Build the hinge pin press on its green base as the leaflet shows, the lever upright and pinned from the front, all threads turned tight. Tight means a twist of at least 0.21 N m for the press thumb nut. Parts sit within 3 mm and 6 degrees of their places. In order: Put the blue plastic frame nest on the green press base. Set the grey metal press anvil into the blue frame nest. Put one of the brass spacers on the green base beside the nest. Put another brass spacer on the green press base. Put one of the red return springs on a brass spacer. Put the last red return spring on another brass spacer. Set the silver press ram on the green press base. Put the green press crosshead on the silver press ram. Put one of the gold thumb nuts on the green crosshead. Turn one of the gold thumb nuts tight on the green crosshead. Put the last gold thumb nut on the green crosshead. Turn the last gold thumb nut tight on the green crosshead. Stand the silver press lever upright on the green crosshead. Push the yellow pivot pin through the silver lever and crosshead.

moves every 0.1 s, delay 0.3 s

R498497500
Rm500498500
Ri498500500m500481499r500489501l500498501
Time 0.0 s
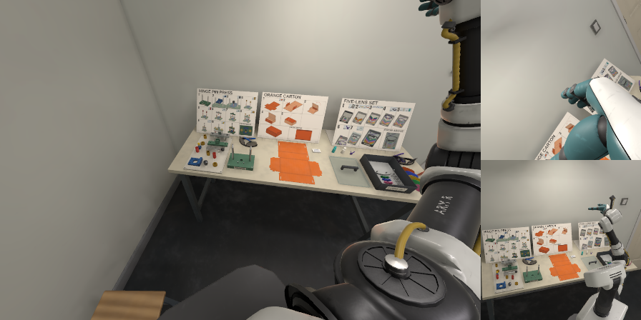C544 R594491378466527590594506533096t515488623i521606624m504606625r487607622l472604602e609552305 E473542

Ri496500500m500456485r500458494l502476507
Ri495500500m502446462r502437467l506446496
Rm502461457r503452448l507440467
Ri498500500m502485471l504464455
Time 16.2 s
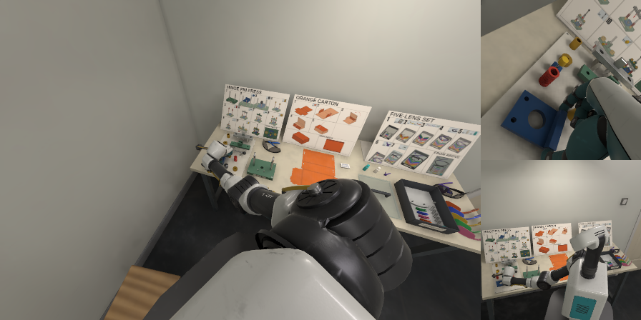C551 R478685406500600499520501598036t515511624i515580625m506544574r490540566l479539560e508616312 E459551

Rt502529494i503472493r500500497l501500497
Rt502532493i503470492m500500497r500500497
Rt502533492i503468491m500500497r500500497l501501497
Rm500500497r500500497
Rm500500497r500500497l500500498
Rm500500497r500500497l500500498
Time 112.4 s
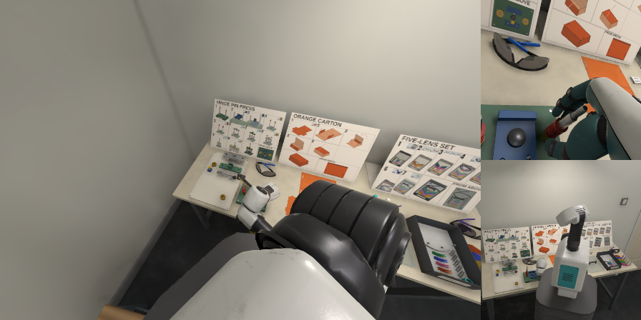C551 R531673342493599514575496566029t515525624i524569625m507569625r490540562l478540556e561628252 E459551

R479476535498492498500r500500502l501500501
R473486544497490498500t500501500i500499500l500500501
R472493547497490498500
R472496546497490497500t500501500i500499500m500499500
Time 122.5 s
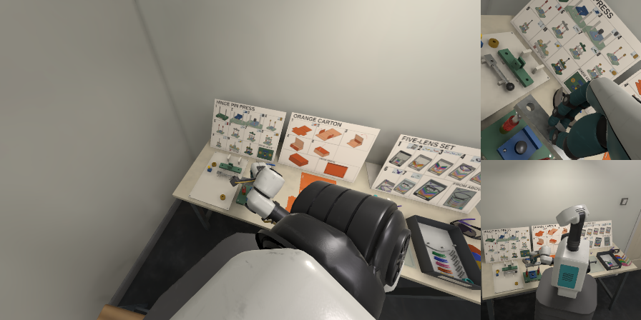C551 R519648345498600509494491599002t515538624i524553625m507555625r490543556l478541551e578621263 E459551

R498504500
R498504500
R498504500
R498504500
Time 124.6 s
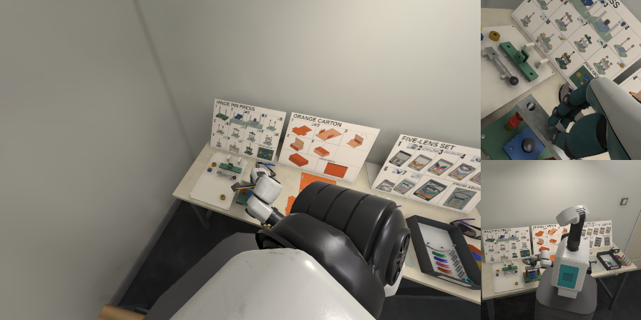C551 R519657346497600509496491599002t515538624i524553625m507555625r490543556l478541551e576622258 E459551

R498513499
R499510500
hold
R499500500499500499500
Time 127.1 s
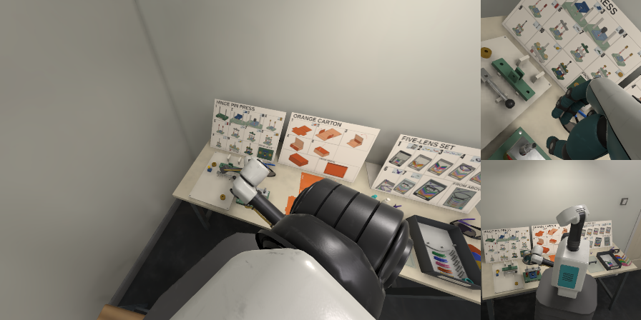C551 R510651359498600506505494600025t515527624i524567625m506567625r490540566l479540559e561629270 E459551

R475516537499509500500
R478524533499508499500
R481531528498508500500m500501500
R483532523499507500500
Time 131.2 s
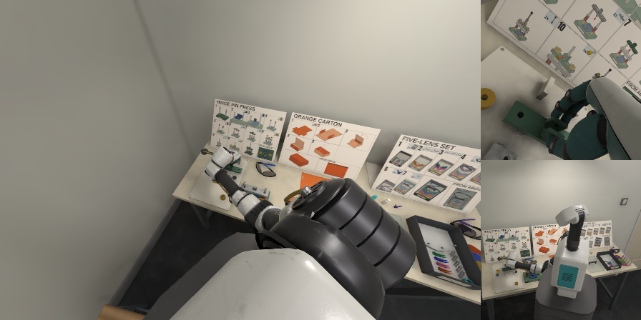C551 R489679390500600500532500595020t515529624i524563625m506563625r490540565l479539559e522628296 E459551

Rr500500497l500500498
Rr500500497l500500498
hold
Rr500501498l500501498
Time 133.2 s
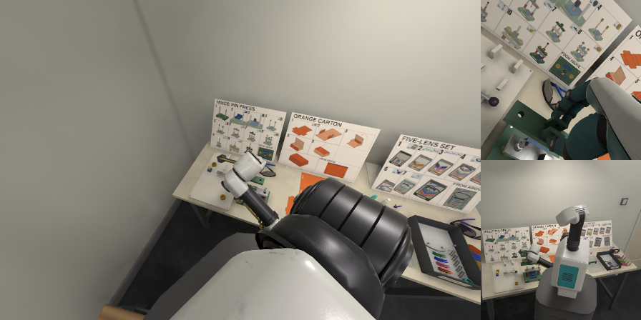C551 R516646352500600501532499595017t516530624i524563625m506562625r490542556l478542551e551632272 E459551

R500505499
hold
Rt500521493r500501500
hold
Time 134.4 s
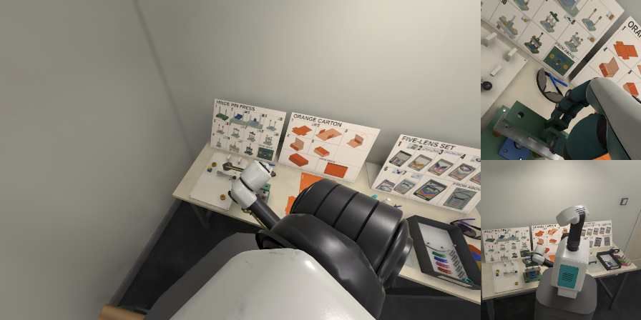C551 R520647346501600502532498595017t515530624i524563625m506562625r490543556l478542551e558630264 E459551

R498503499
R499504499
R499504500
R499503500
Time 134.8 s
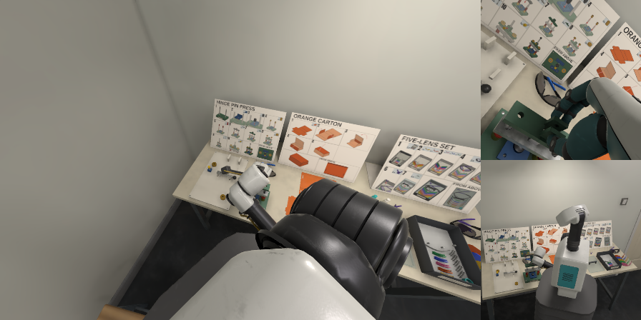C551 R520648346503600506531493595017t515530624i523563625m506562625r490543556l478542551e555631260 E459551

R498503500
R498503499
R498504499
R499504499
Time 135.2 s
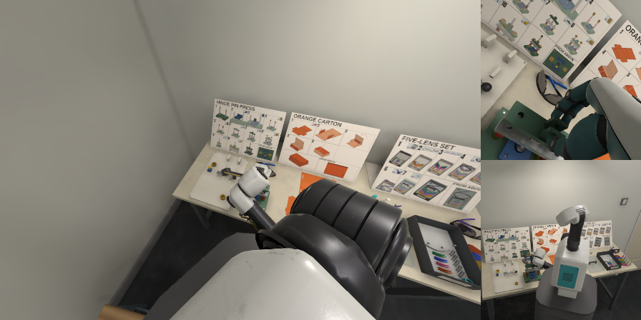C551 R520650346502600507531493595017t515530624i523563625m506562625r490543556l478542551e555631258 E459551

R499503500
R499503500
R499503499
R499504499
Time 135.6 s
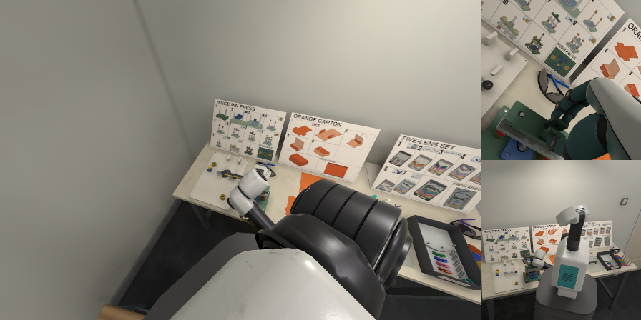C551 R520652346502600507531493595017t515530624i524563625m506562625r490543556l478542551e555630257 E459551

R498503500
R498501500
hold
R499499499
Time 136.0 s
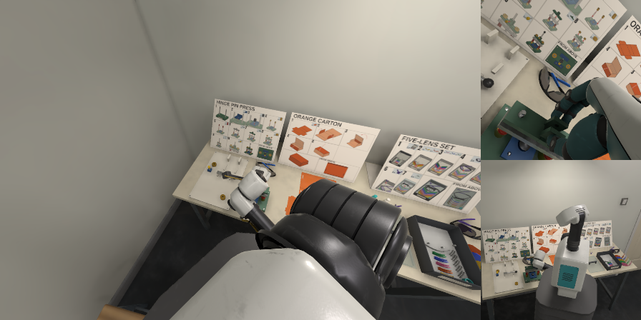C551 R520655346502600507531493595017t515530624i523563625m506562625r490543556l478542551e556630257 E459551

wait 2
R499500500t500511497i499495499m500494498
Rt500501500i500499500m500499500
Rt500498500i500502500m500502500
Rt500496500i500504500m500504500
Rt500494500i500507500m500507500r500499502l500499501
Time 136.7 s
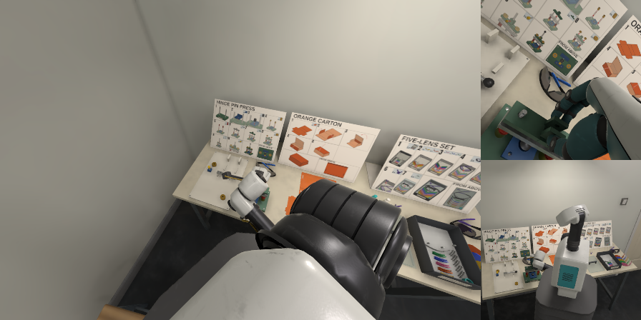C551 R520655346502600507531493595018t515530624i523563625m506563625r490543556l478542551e556630256 E459551

Ri500505500r500500504l501497503
Rt500498500r500499504l501497505
Rr500497504
R498495499r500498504l500500505
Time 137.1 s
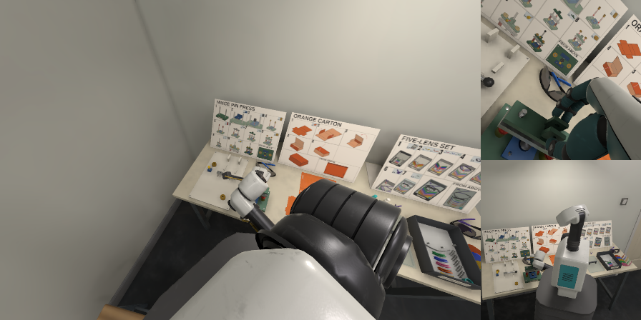C551 R520655346502600506531493595029t515524624i523569625m506569626r490542557l478541551e556630257 E459551

R498489499r500498503l500501503
R498484499m501500500r500500502l500500503
R498482499r500500502
R498485499
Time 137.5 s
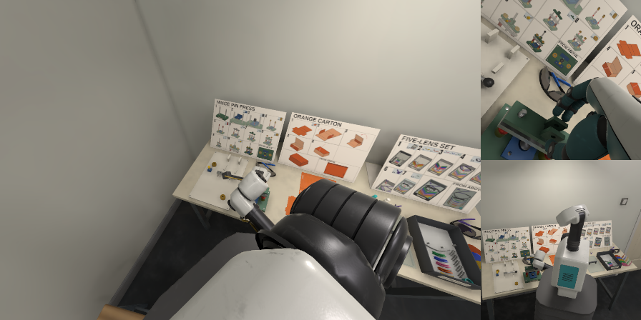C551 R520654346502600506531493595032t515523624i523570625m506571626r490540563l478539557e556630257 E459551

R498489499r500500502
R498493499
hold
R499499500
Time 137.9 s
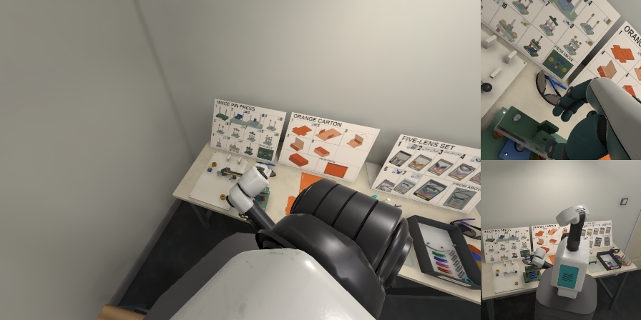C551 R520648346502600507531493595032t515523624i523570625m507571626r490540565l478539559e555631258 E459551

hold
hold
hold
hold
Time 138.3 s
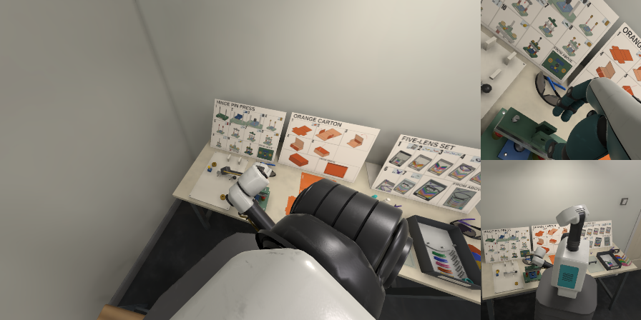C551 R520647345502600507531493595032t515523624i523570625m507571626r490540566l478539559e554631258 E459551

R498499500
R497499501
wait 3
Rt500499501i500502501m500499499
Rt500491501i499511502m499491494
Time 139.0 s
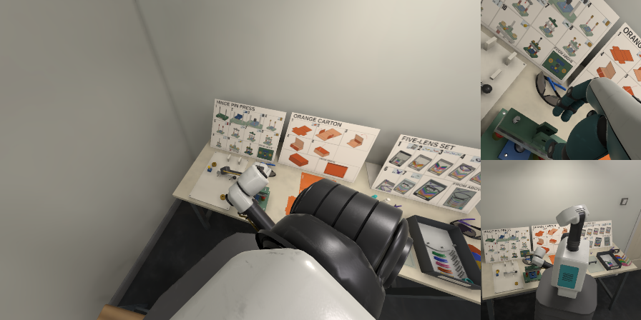C551 R519647346502600507531493595032t515523624i523570625m507571626r490540566l478539559e554631259 E459551

Rt500479502i496523502m498478478
Rt500471499i495529498m499475460
Rt500475497i494522496m502485462
Ri495512497
Rm500499492
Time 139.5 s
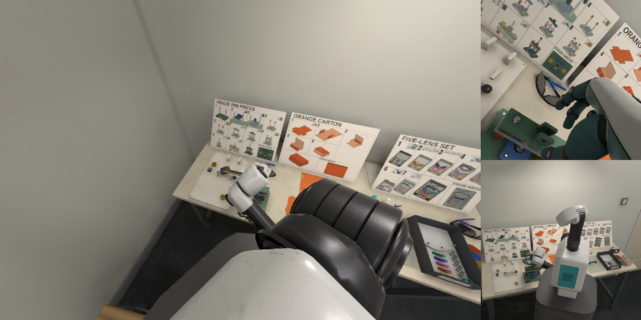C551 R519647346502600507531493595048t515508627i521589628m504552609r490540566l478539559e554631259 E459551

Rm500500495
Rm500501496
R496500502500499500500
R491503507500497500500
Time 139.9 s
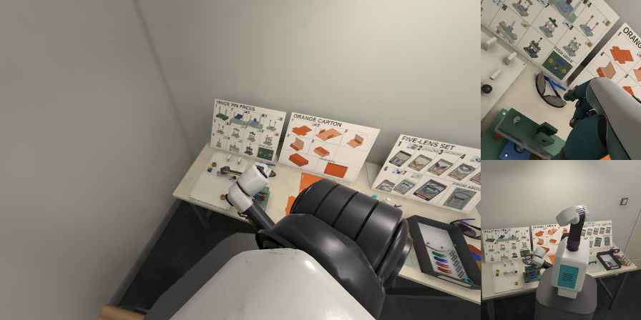C551 R519647346502600507531493595070t515489623i515604624m506543577r490540566l478539559e554631259 E459551

R488505510500495500500t501502501i500497501
R487505511500495500500t500510503i500490503m500500498r500501498l501500499
R485504513499495500500t500505501i500496501m500500501r500501500l501500500
R482505516499494500500t500503501i500498501m500500501
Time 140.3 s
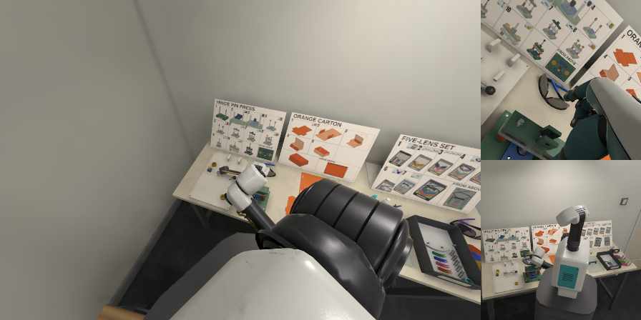C551 R517648348502600506528493596071t515488623i515604624m506544574r490540566l478539559e553631260 E459551

R478506520500492499500t500506501i500495501m500500499r500500499l500500499
R474507524500490499500t500502500i500501499m501500500r500499500l500500501
R471506526499490500500i500501500m500500501l500500501
R471506526499490500500t500505501i500496501m500500499r500500499l500500499
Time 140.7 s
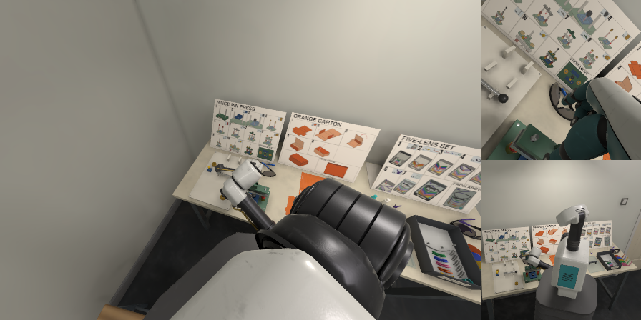C551 R511651354502600506520494598060t515495625i515597626m506544574r490540566l479539559e549632265 E459551

R473506524499490500500t500507499i500493499m499500500r500501500l500501500
R476505522500491501500t500501500i500501500l501500500
R476505523500491501500t500504500i500498500m500500498r500500499l500500499
R473507525499490500500t500504499i500497498m500500501r500500501l500499500
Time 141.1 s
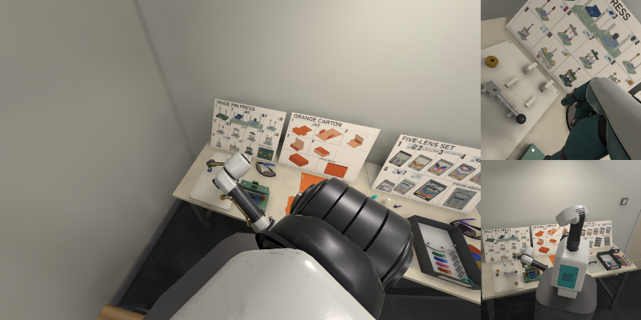C551 R500654364502600504506496600053t515500626i515593627m506544573r490540565l479539559e541633274 E459551

R469510529499488500500t500506499i500496498l500500501
R467514531499487500500t500506499i500500498l500500501
R467517530499487500500t500509499i500492499
R470519527500487501500t500508500i500489500
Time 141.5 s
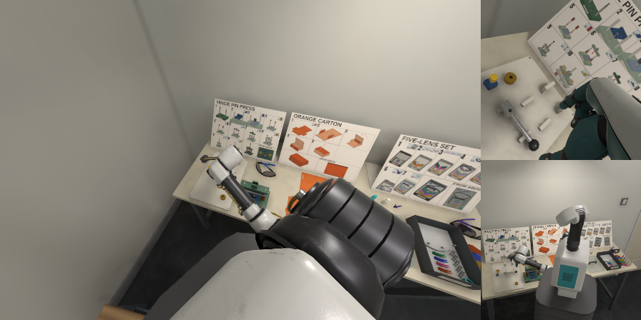C551 R489658374501600503492497600044t515506625i515587627m506544574r490540566l479539559e534632283 E459551

R472521525500488501500t500503500i500489500
R474524524500488500500t500502500i500495500
R475525522500488500500t500502500i500497500
R478523518500490501500t500503500
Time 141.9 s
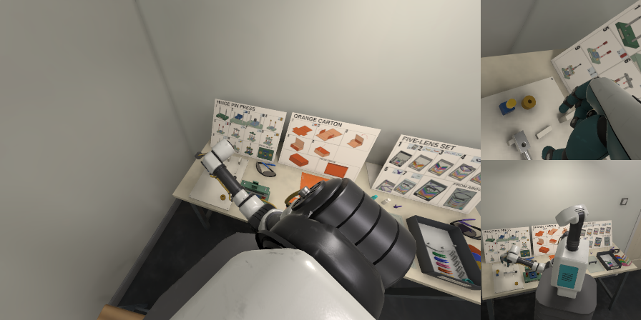C551 R476666387501600501473499596031t515515624i515579626m506544575r490540566l479539560e525629294 E459551

R484517514500493501500t500504500i500494499m500500499r500500499l500500499
R490510508500495500500t501511499i501487498m501500497r500500497l501500498
R495504503t500501500i500501500m501500500r499500500l501500500
Rm500500501r500500501l500500501
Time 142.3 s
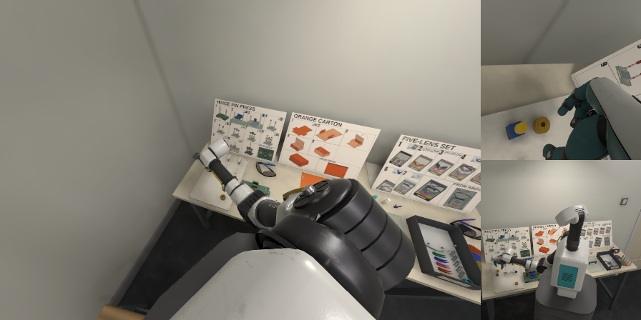C551 R466676396500600500458500591027t515518624i515576626m506544575r490540566l478539560e516624303 E459551

R499499499
Rt500497500
Rt500499500
hold
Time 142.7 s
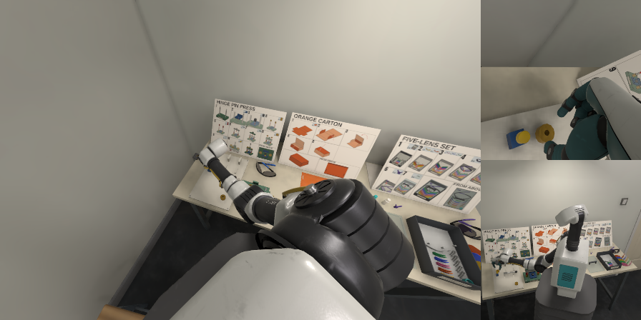C551 R464678398501600500455500590024t515520624i515574625m506543574r490540566l479539559e513621306 E459551

hold
R500497498
R501497498
R501498498
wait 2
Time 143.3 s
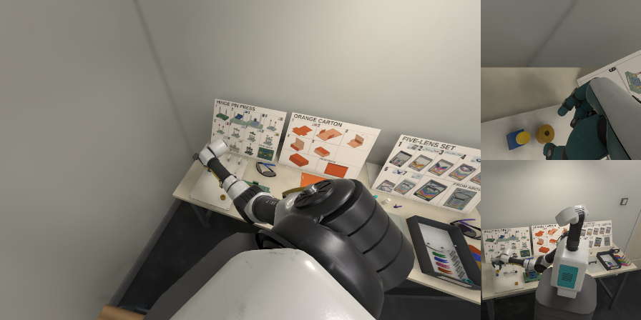C551 R464678398501600500456500590026t515519624i515575625m506544574r490540566l478539560e513621306 E459551

R500504499500500501500
R500511500500501501500
R501515500
R500513499500501500500
R500510498
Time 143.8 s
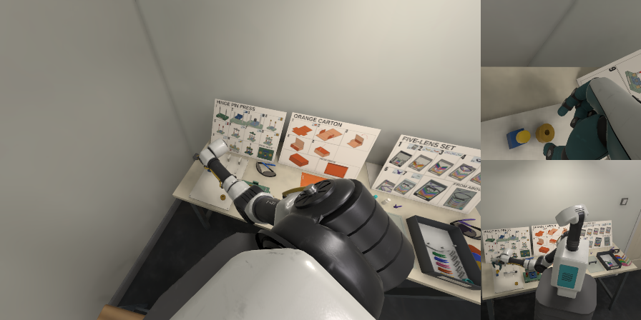C551 R464679397500600500456500590026t515519624i515575625m506544574r490540566l478539560e514621306 E459551

R500506499
R500502499
hold
hold
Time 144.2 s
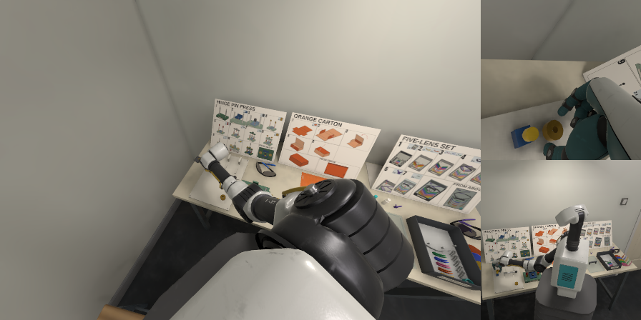C551 R465685398500600500457500590026t515519624i515575625m506544574r490540566l478539560e512620307 E459551

Rt500505500i500496500
hold
Rt500505500i500495500
Rt500504500i500495500
Rt500504500
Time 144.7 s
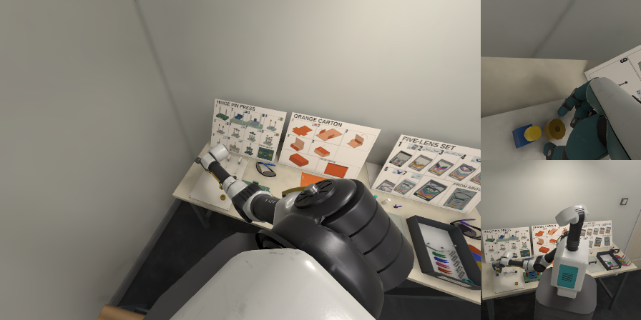C551 R465686398500600500457500590024t515520624i515574625m506544574r490540566l478539560e512620307 E459551

Rt500504500i500495500
Rt500504500i500495500
Rt500499500i500498500
Rt500505499i500495499l500500499
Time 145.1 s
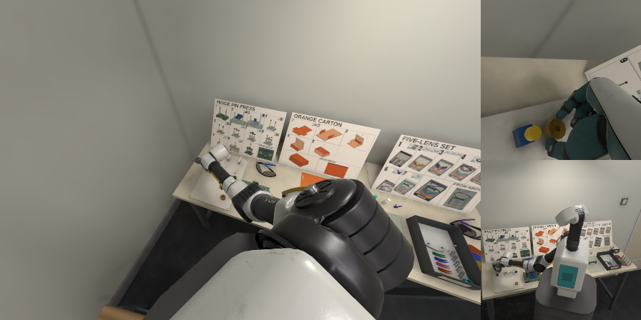C551 R465686398500600500457500590015t515526624i516568625m506544574r490540566l478539560e512620307 E459551

Rt501511497i501490497m500500497r500500497l501500497
Rt501515496i501487496
Ri502487496m500500497r500500497l501501497
Rt501515496i502487496m500500497r500500497l501501497
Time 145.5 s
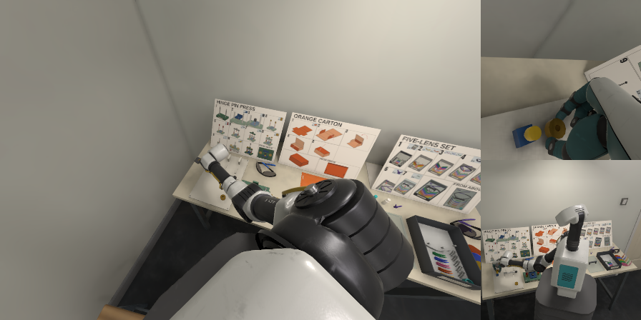C551 R465686398500600500457500590013t515527625i516566626m506544574r490540566l478539560e512620307 E459551

Rm500500497
Rm500500497r500500497l500500498
hold
R500494499t503514496m500500497r499500497l500500498
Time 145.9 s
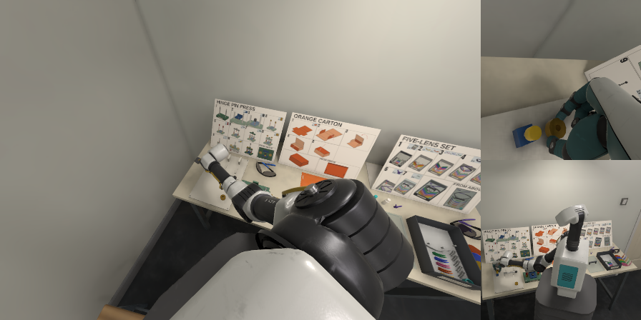C551 R465687398500600500457500590011t515528624i516565625m506544570r490540562l479540555e512620307 E459551

R500486499
R503475497500498500500m500500497r500501498l500501498
R507464494500495500500
R510456492500491500500
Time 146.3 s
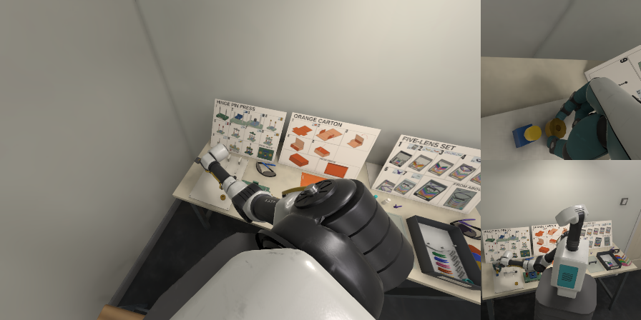C551 R465686398500600500457500590011t514529624i516565625m506544567r490540559l479540553e512620307 E459551

R512451490500489500500m500501499r499501499l500501499
R513450489500488500500
R513451489499488500500
R512456490499489500500r500502499
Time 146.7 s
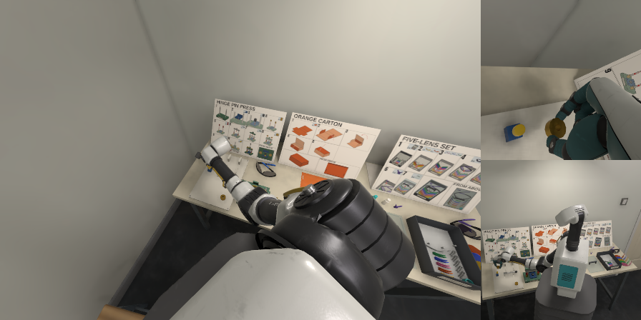C551 R467673396500600500451500587011t515529624i516565625m506544564r490541557l479541551e518623305 E459551

R509466492499491500500
R506476494499494500500
R503484497500496500500
R501490498
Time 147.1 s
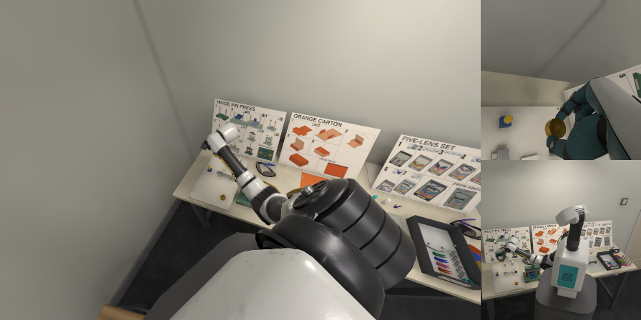C551 R472654392500600500437499578011t515529624i516565625m506545563r490542556l478542551e528624307 E459551

hold
hold
hold
B498502497
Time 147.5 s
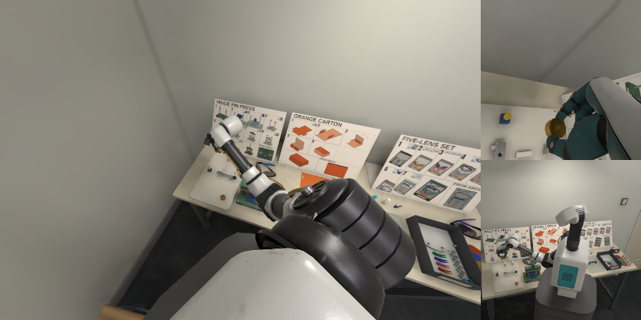C551 R474647391500600500432500574011t515529624i516565625m506545563r490543556l478542550e531623309 E459551

B492508490
B484517480
B477526470
B471532462
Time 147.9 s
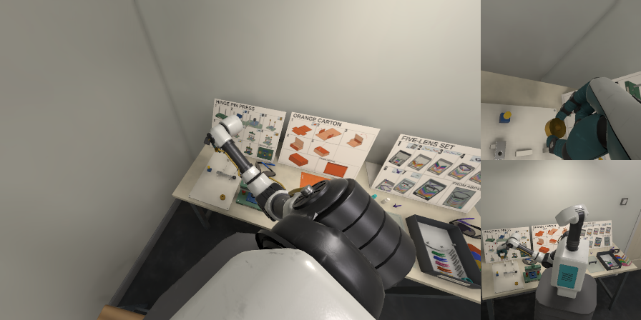C552 R474647391500600500433500574011t515529624i516565625m506545563r490543556l478542550e531622309 E459551

B467536456
B465538454
B466537456
B470534460
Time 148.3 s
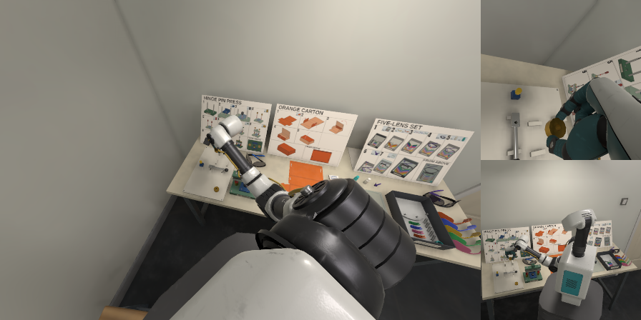C552 R474647389500600500433500574011t515529624i516565625m506545563r490543556l478542550e530623311 E459551

B475529466
B481522474
B488512485
hold
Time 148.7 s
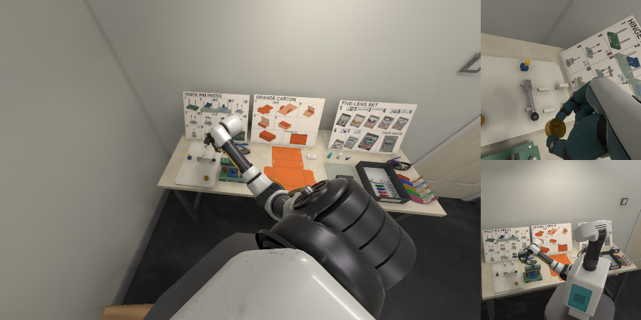C551 R474646392500600500433499574011t515529624i516565625m506545563r490543556l478542550e530623313 E459551

hold
hold
hold
hold
